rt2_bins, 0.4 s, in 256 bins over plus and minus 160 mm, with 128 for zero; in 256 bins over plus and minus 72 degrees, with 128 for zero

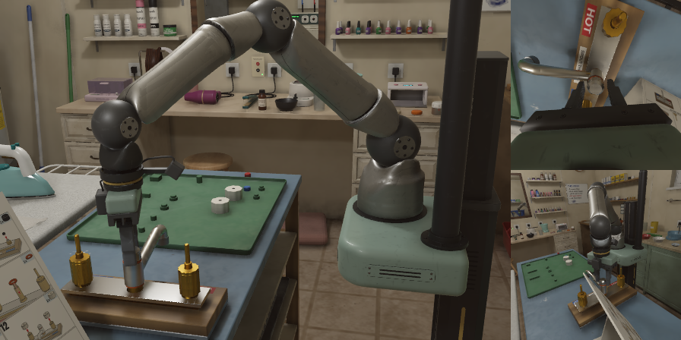R 466 427 119, 0 0 -100, -38 93 0, 42. Base. Camera 48 1176 538, 24 -92 -32, -97 -24 -3

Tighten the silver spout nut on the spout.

0 128 128 128 128 128 123 203 128 128 128
